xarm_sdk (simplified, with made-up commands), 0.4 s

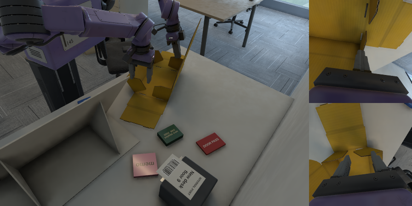R 442 -19 99, 0 0 -100, -99 -15 0, 62. L 500 231 93, 29 4 -96, -13 99 0, 0. Base. Camera 775 -586 596, -30 65 -70, 88 47 5
right.set_servo_cartesian([441.6, -19.3, 98.7, 179.8, 0.1, -81.1])
right.set_gripper_position(559)
left.set_servo_cartesian([500.4, 231.1, 93.1, -179.9, 17.1, -172.2])
left.set_gripper_position(0)
base.move(0.0, 0.0, 0.0)

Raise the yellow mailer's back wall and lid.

right.set_servo_cartesian([485.4, -12.3, 80.7, 180.0, 0.1, -81.2])
right.set_gripper_position(557)
left.set_servo_cartesian([503.8, 232.4, 86.0, -179.8, 16.9, -172.1])
base.move(0.2, 0.0, 0.0)
